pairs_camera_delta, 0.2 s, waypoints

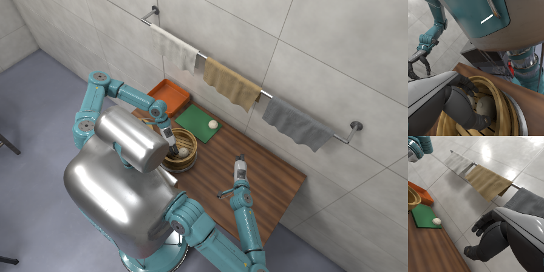R 151 131 1274, 3 -10 99, 15 -98 -10, 36, tips 15 22 124, 21 72 126, 4 72 126. L -173 59 1398, -6 50 86, -56 -73 38, 59, tips 15 -10 124, 21 -84 125, 4 -84 125. Base. Camera 1372, 6 -50 -87

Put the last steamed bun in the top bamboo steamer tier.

R: position x=+0 y=+0 z=+0 grip=+1 thumb thumb_x=+0 thumb_y=+0 thumb_z=+0 index index_x=+0 index_y=+0 index_z=+0 middle middle_x=+0 middle_y=+0 middle_z=+0 | L: position x=+15 y=-23 z=-14 rotation rx=+0.2 ry=-1.7 rz=-3.0 grip=+1 thumb thumb_x=+0 thumb_y=+0 thumb_z=+0 index index_x=+0 index_y=+0 index_z=+0 middle middle_x=+0 middle_y=+0 middle_z=+0 | base forward=+0 left=+0 turn_left=+0.0
